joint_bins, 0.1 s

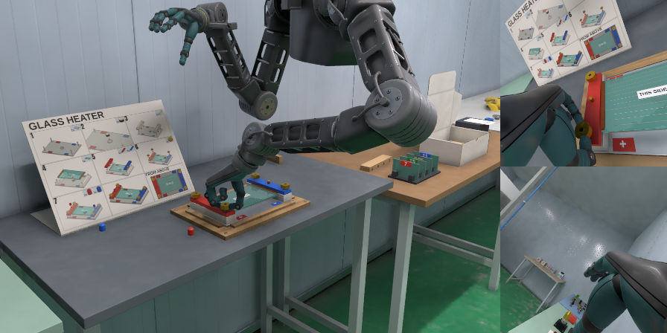R joints 10 6 -27 141 28 -64 -6, 420 42 449, 46 54 -70, 44 54 71, 96, tips 15 -12 123, 21 106 124, 4 106 125, -13 107 122. L joints 1 58 -55 126 8 -46 40, 322 161 50, 0 2 -100, -85 53 1, 9, tips 18 -30 106, 19 -62 108, 7 -45 62, -10 -43 56. Torso joints 526. Base. Camera 528 1296 546, -22 -92 -31, -97 23 0

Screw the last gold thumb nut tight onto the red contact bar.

128 128 128 128 128 128 128 255 128 128 128 128 128 128 128 128 128 128 128 128 149 133 111 122 165 140 84 0 128 129 129 128 128 128 128 128 128 128 128 128 128 128 128 128
